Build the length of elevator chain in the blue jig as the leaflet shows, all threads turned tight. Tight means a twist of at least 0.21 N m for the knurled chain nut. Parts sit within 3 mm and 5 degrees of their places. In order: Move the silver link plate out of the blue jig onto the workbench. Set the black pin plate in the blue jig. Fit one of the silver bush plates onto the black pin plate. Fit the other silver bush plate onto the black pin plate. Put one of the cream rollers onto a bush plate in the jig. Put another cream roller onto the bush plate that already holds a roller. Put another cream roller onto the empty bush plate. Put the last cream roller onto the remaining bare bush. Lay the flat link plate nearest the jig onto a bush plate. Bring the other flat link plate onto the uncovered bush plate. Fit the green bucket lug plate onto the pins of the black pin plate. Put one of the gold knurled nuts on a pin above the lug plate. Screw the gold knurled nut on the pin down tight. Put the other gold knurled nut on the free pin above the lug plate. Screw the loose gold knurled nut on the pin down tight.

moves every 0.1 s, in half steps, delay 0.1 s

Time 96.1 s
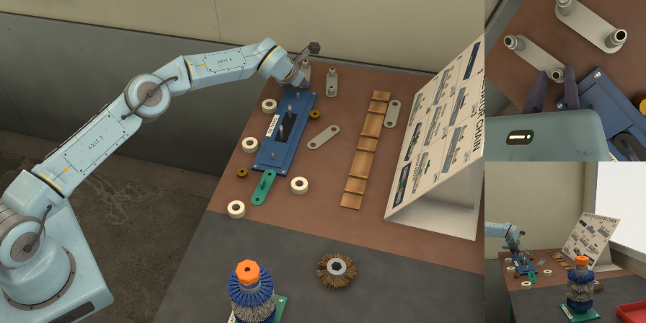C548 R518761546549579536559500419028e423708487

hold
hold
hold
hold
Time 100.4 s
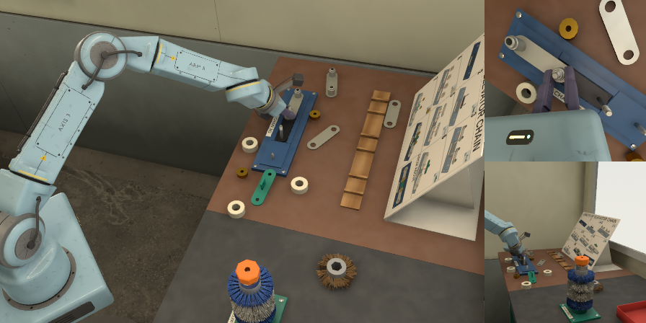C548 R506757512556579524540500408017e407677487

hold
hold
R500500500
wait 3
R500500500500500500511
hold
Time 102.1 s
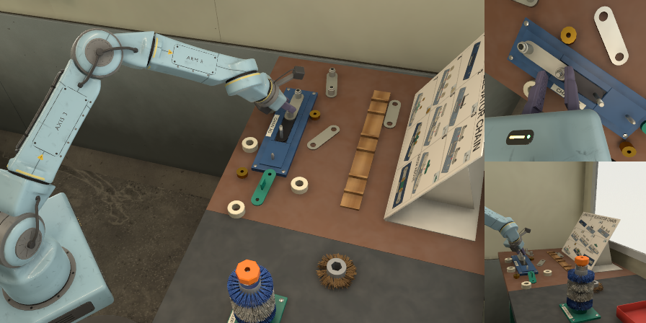C548 R507749513556579524540500408028e405675486

R552440536505486492500
R569466550507482491500
R576494559507480491500
R574512556507480491500
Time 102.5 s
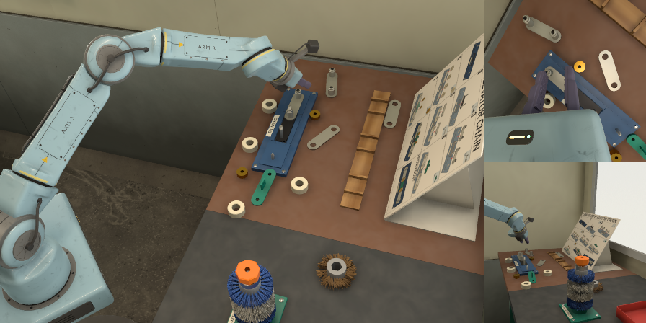C548 R519738522557575534550501414028e411677483

R563540547505484490500
R546564535505488492500
R524566521503492494500
R509554507502496498500
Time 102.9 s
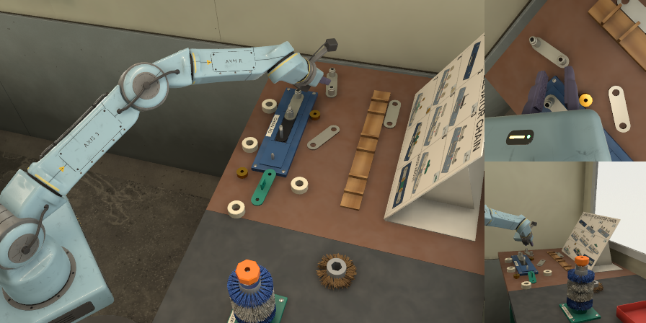C548 R531747531557571542559500419028e426694480

R502532500
hold
hold
hold
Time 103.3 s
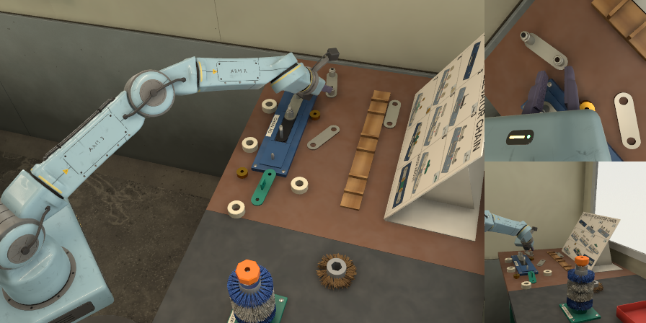C548 R531753531557570543560501420028e428699480

R511518509
R522534519
R524540521
R518530516
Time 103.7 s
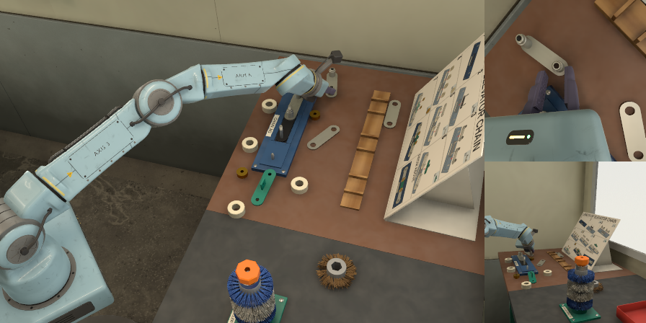C548 R535758534557570543560500420028e433710478

R509516509
hold
hold
hold
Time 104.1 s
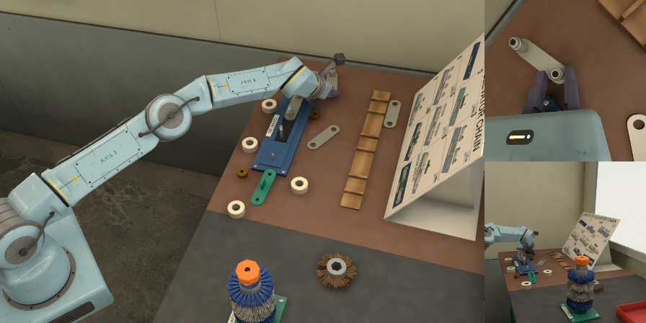C548 R536760535557570543560500420028e435714476

R500502500500500500472
hold
hold
hold
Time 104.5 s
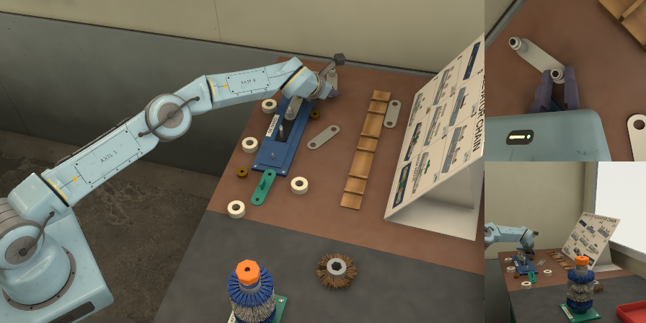C548 R536761535557570543560500420017e435714476

hold
hold
R500496500
R496476496
R491454489
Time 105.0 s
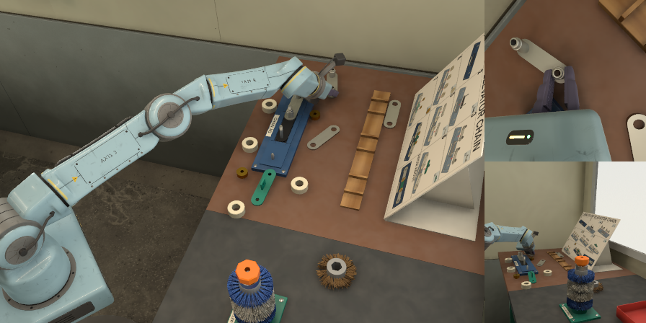C548 R536760535557570543560500420017e435714476

R481438476500502498500
R474438463500506500500
R463444452502506500500
R458462443500506500500
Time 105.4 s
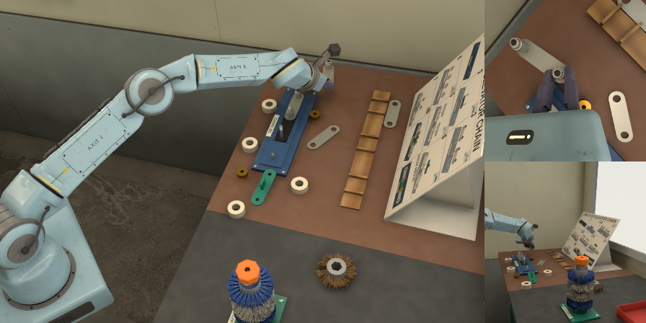C548 R532747529558570542558500419017e428698480

R455478437500508500500
R448488428500508500500
R439496417500508502500
R437500413500510502500
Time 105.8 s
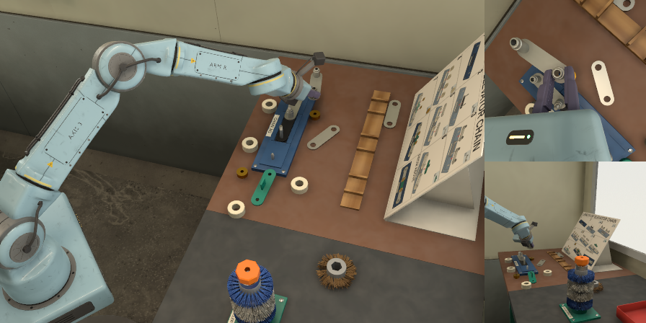C548 R519743512561569539554500416017e416672476

R437500413500510500500
R435500410500510500500
R437502413500510502500
R441502415500510500500
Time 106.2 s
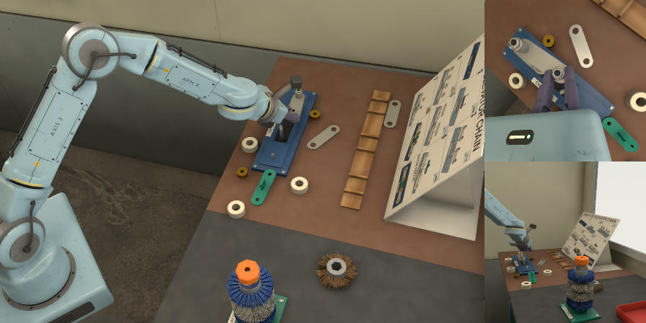C548 R506743495563569535548501412017e410660470

R442502419500508500500
R453504432500508500500
R469506450500506500500
R485506474
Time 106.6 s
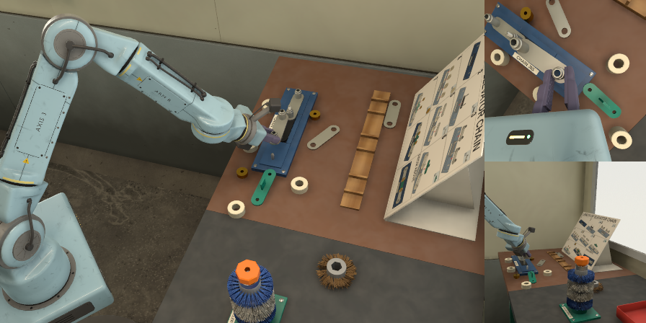C548 R494744479565570531543500410017e401653469

hold
hold
hold
hold
R500504500500504498500
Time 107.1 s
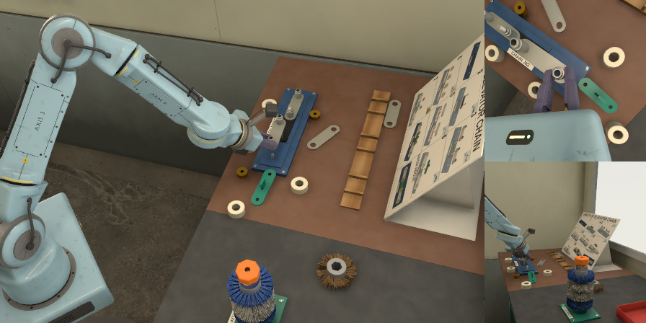C548 R494744478565570531542500409017e401653469

R500508500500506498500
R500512500
R500510498
R500510500
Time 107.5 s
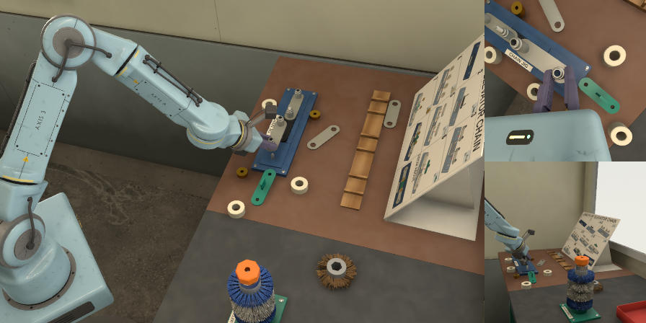C548 R494746477566569529540500408017e401655472

R500510502
R500510500
R500510500
R500512500
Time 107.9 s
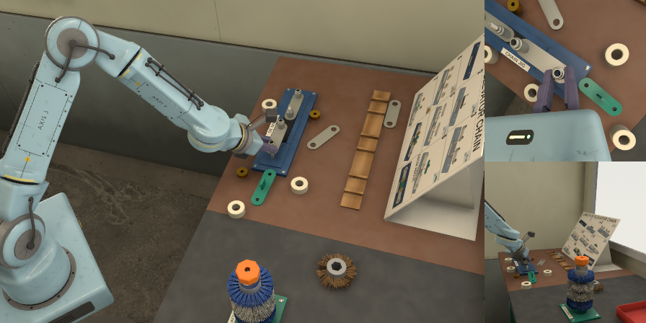C548 R494748478566569529540500408017e401656473

R500512500
R500510500
R500510500
R500510500
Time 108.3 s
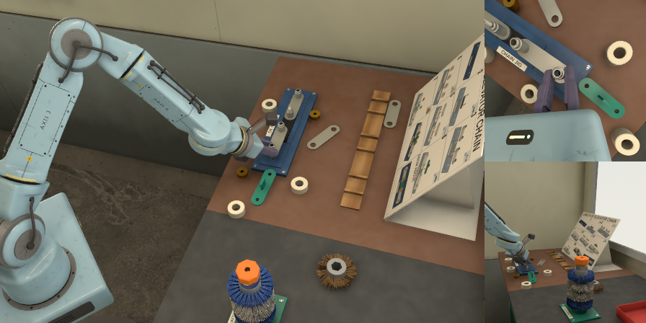C548 R494751477566569529540500408017e402658475

R500510500
R500510500
R500512500
R500512500
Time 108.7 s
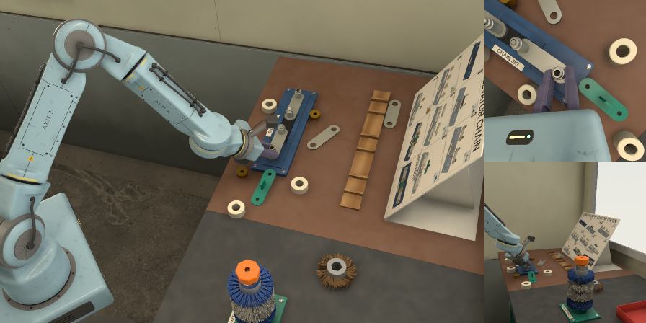C548 R494753478566569529540500408017e403661476

R500510500
R500510500
R500510500
R500508500
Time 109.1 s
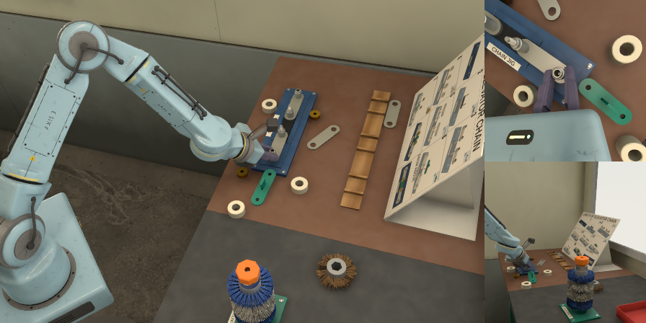C548 R494756478566569529540500408017e404662477

hold
hold
R500500500500500500500
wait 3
R500500500500500500532
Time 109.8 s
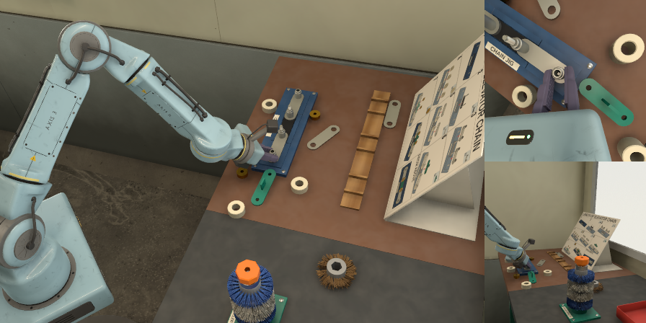C548 R494756478566569529540500408017e404663478

hold
hold
hold
hold
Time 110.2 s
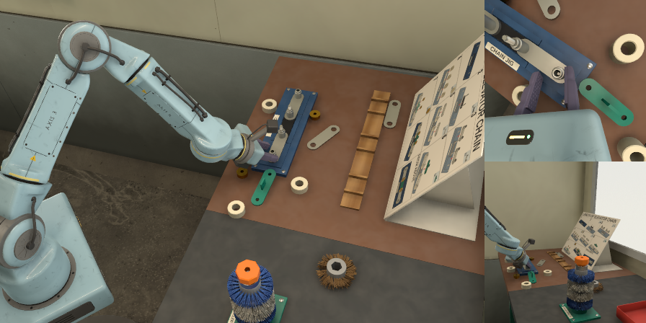C548 R494756478566569529540500408044e404663478

hold
hold
R500496498
R499488492500500502500
R488476477497502506500
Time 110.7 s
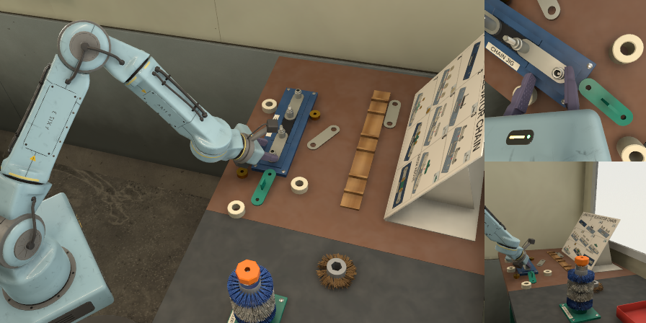C548 R494755477566569529540500408049e404662477

R475470457495504511500
R459478431494508519500
R451490412491510523500
R444498405491508525500
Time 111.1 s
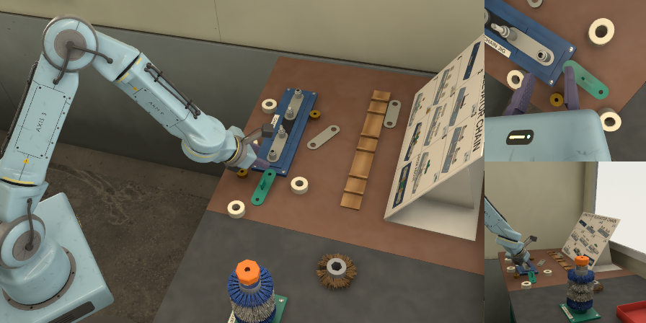C548 R487751466560577524536501407049e402653468

R444502407491508527500
R446506408491510527500e503464436
R447512412491510525500
R457522433494506519500
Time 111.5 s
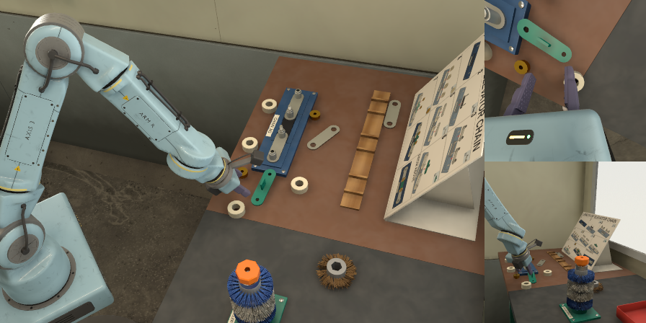C548 R475751446545588515530501405049e402643453

R471524455495504513500
R485518476497502508500
hold
hold
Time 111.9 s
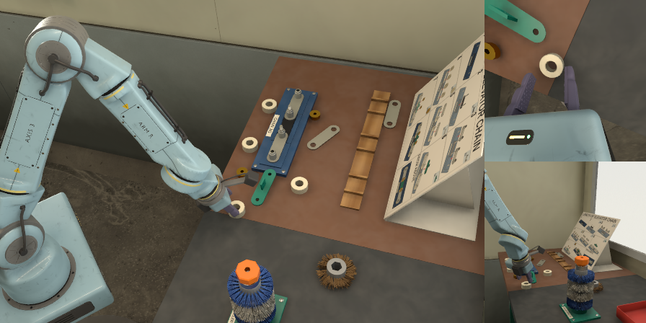C548 R470755437538592512527501404049e405642449

hold
R506516505
R511530507
R511534507
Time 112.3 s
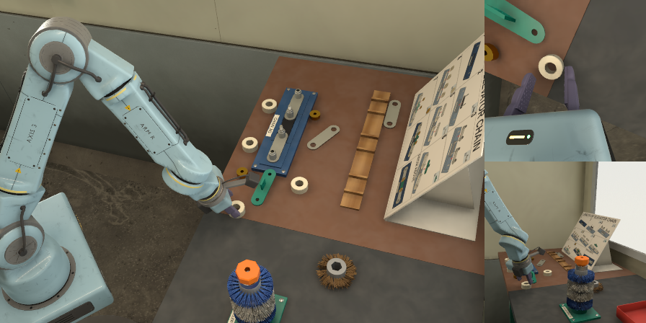C548 R471758438538592511527501404049e407645451

R508524505
R504514502
hold
hold
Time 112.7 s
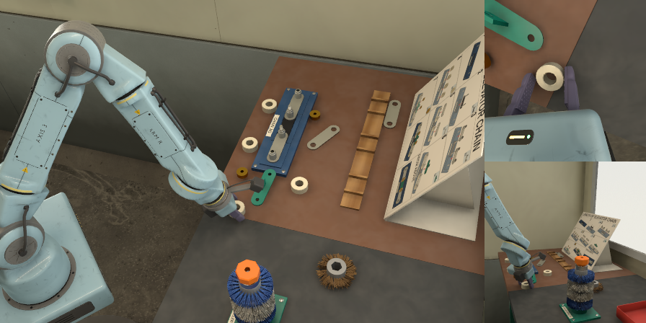C548 R472762439538592511527501404049e410647453

R500500500500500500460
R500500500500502500460
R500500500500502500460
R500500500500500500490
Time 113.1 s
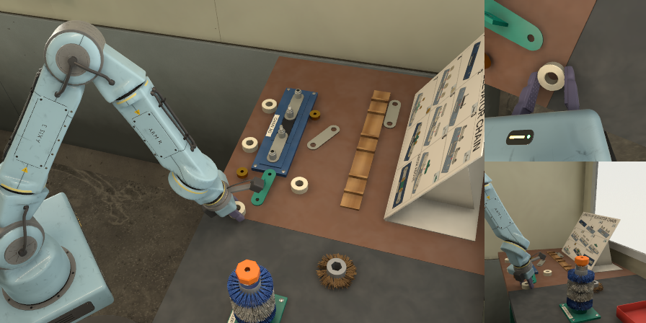C548 R472762439538592511527501404039e410647453

R500496500500498500490
R504480504500498500490
R509462511
R517450528500496500500
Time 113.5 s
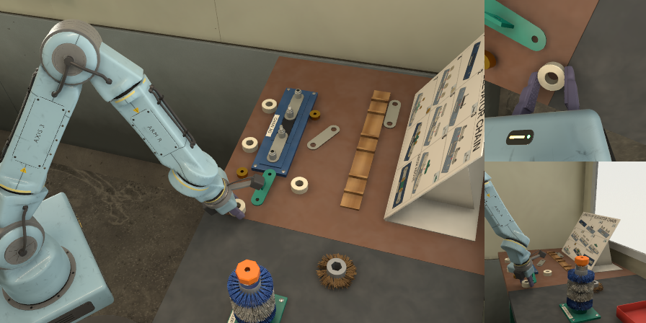C548 R473758440538592512528501404039e408645451

R529446547500494500500
R539458565500492500500
R548474576500490500500
R550490578500488500500
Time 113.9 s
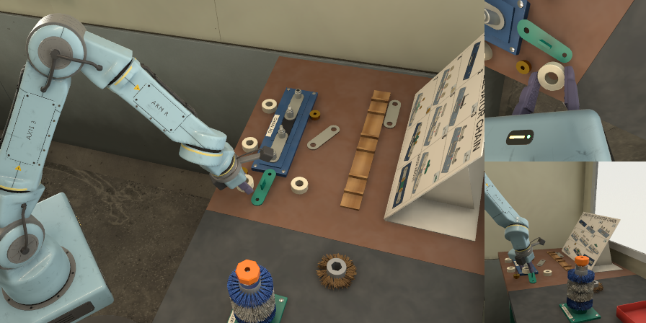C548 R479749451537592513533501405039e403643453

R550496578500488500500
R550500576500488500500
R546502573500490500500
R538506558500492500500
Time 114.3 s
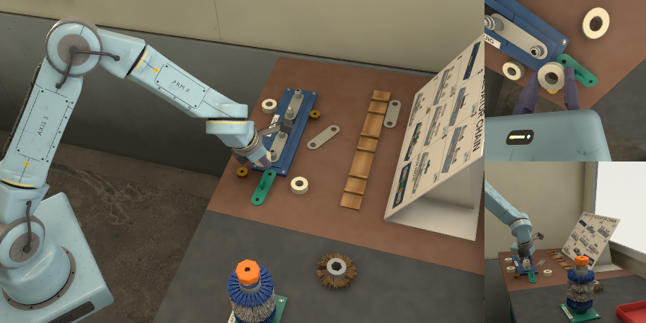C548 R492748469535592516541500409039e407653465

R527506543500494498500
R514504522500496498500
hold
R500500500
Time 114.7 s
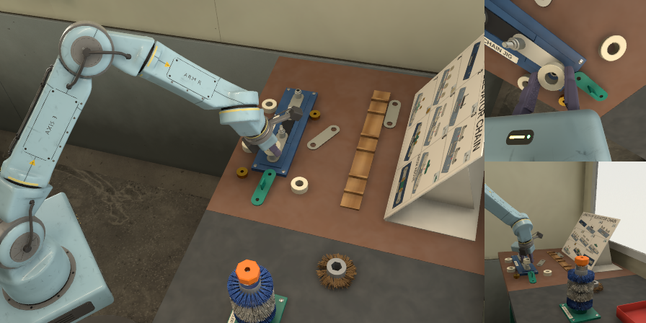C548 R495749475535592517544500410039e409657468

hold
hold
R500502500502500498500
R500506500
R500510500502500498500
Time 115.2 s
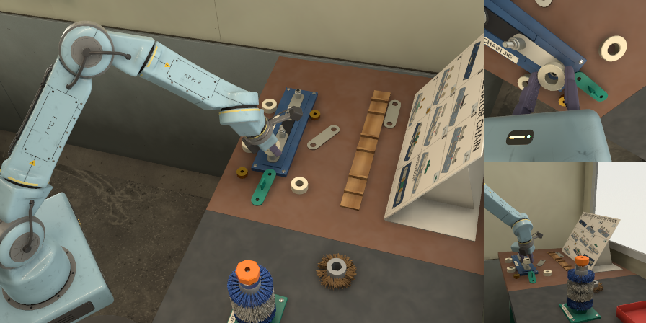C548 R495750475535592518544500410039e409657468

R500512500
R500512500
R500512500
R500512500
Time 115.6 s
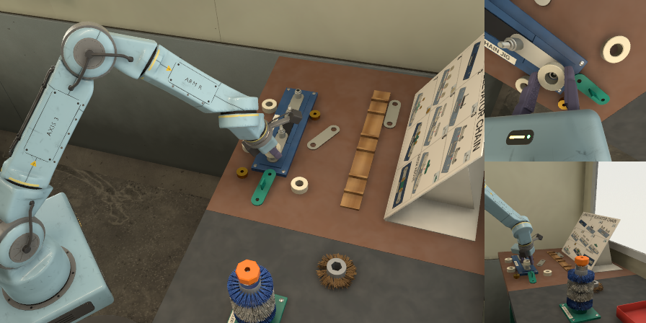C548 R495752475536591519544501410039e410657467

R500510500
R500510500
R500512500
R500512500
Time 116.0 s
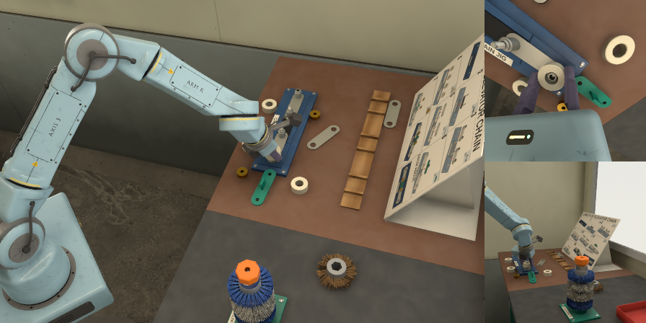C548 R495755475536591519544501410039e412659467

R500512500
R500510500
Re499508508
hold
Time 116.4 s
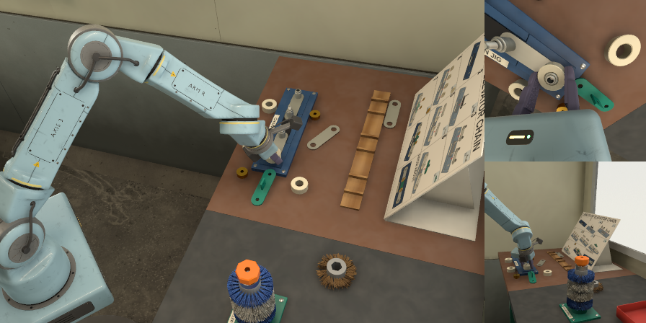C548 R495757475536591519544501410039e412659467

hold
R500502500498500500510
hold
hold
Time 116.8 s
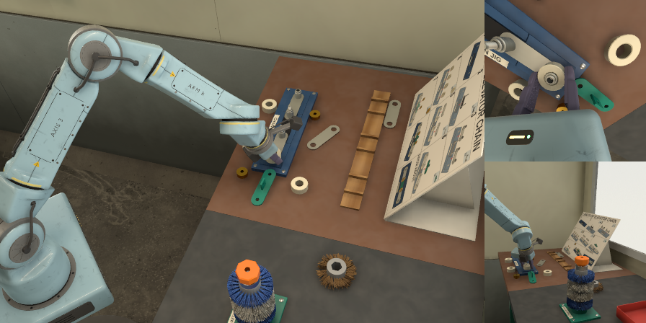C548 R495757475536592518544500410041e412660469

hold
hold
R502496500
R502490498
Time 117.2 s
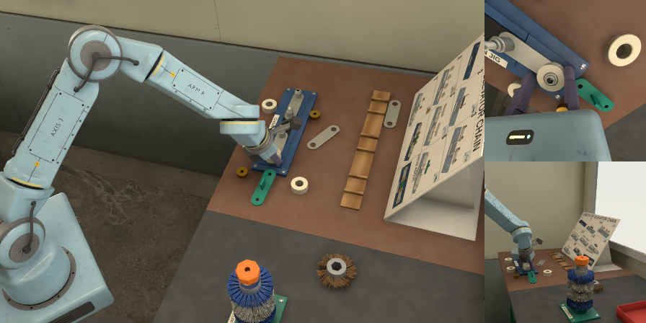C548 R495757475536592518544500410049e412660469

R502474496
R503456494
R508446479502504498500
R521446456502510496500
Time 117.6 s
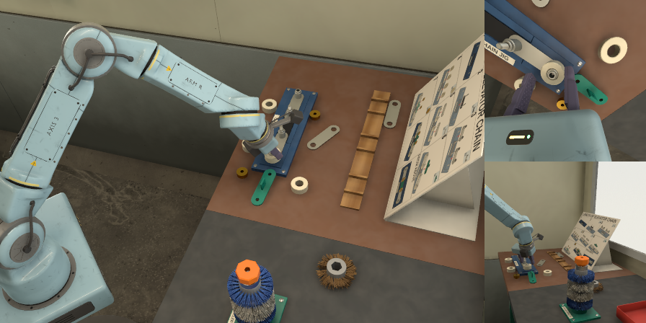C548 R496749473537591518544500410049e409657467

R533460433502514496500
R541484420500516496500
R539514422500516496500
R531540437502512496500
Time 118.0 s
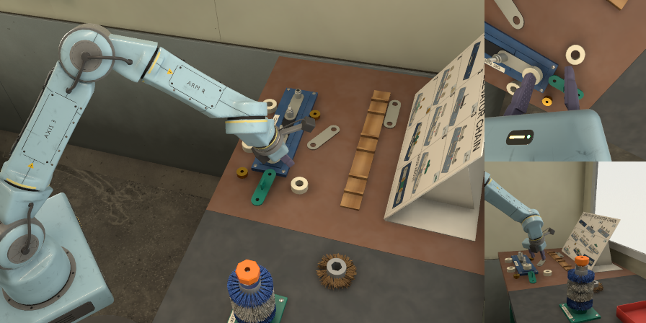C548 R503744459541590515534500406049e412655462

R521552458500508498500
R510550481500504498500
R500534496
R500516500500500500500
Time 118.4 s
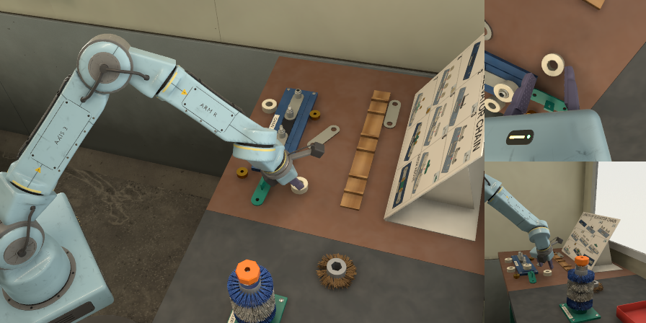C548 R507755452543589514529500404049e420660458

hold
hold
R500502500
R506514503
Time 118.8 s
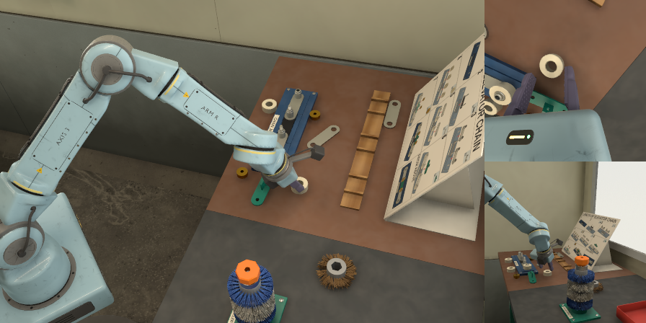C548 R507755452543589514530500404049e421660458

R511528505
R511532507
R508526505
R506514503
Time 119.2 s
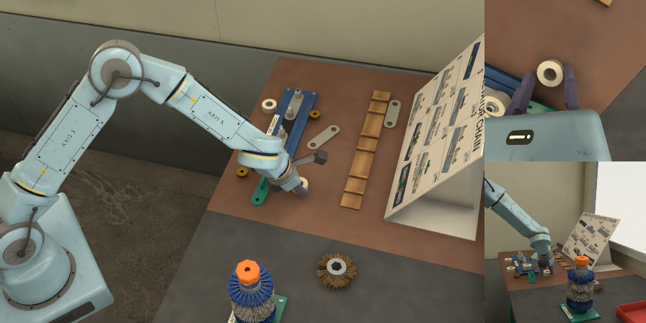C548 R509761453543589514529500404049e424664459

hold
hold
hold
R500500500500500500460
R500500500500500500460
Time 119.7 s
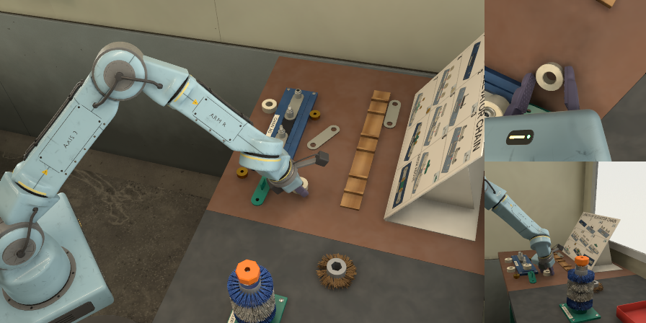C548 R509762453543589514530500404049e425665459

R500500500500500500460
R500500500500500500460
hold
hold
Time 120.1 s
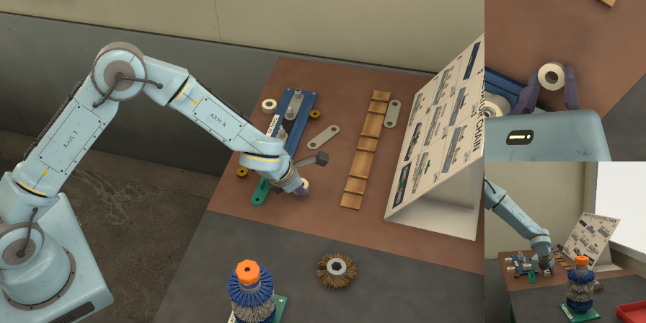C548 R509762453543589514530500404038e425665459

R500486504
R497464512500498500500
R493442529500494500500
R490428551500492500500
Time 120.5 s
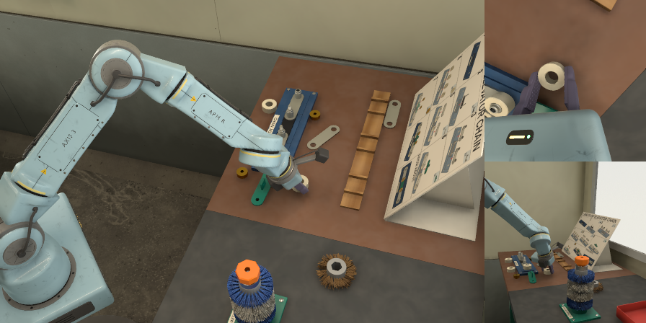C548 R509758454543589514530501405038e423663460

R488436577500488500500
R483458597500484500500
R480480606500482500500
R478494610500480500500
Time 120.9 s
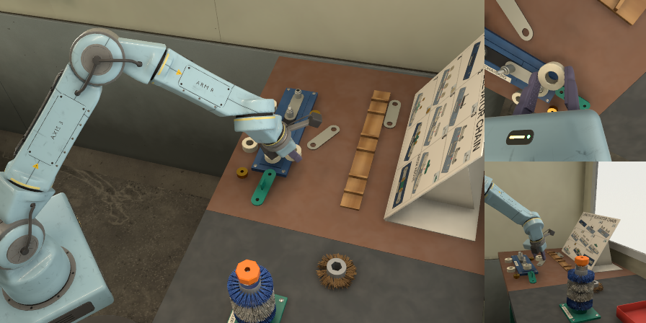C548 R507745469541589518538500408038e414659465

R481502599500482500500
R488508575500486500500
R491508549
R496504522500496500500
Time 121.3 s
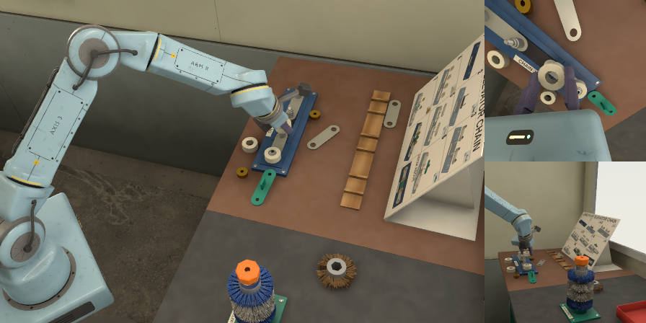C548 R502746492539589523551500414038e410663473

hold
hold
hold
R500502498
R500504498502500498500
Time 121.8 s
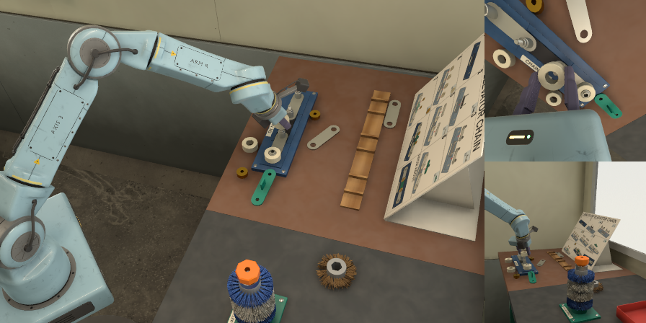C548 R502746493538589523552500414038e410663473

R500508500502502496500
R500510500
R498512502500500500500
R500512500
